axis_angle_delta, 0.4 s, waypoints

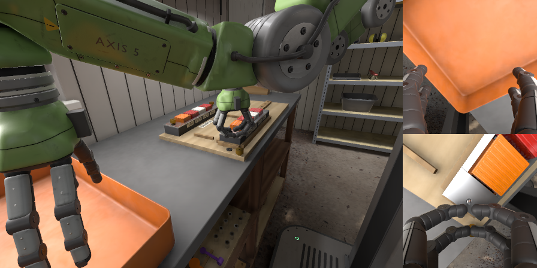R 372 164 910, 0 -7 -100, -78 -63 5, 4, tips 19 -10 130, 18 10 130, -18 7 131, -18 -6 132. L 413 597 967, 0 0 -100, 83 -56 0, 126, tips 18 74 147, 18 -74 147, -18 -74 147, -18 74 147. Base. Camera 156 652 1152, 52 -75 -40, -83 -55 -6

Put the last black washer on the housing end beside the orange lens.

right position: -0.1 -0.3 -0.1; gripper: 0.0; thumb: 0.0 0.4 -0.1; index: 0.0 -0.5 -0.2; middle: 0.0 -0.6 -0.3; ring: 0.0 0.6 -0.4
left position: 0.0 0.0 0.0
base: 0.0 0.0 0.0
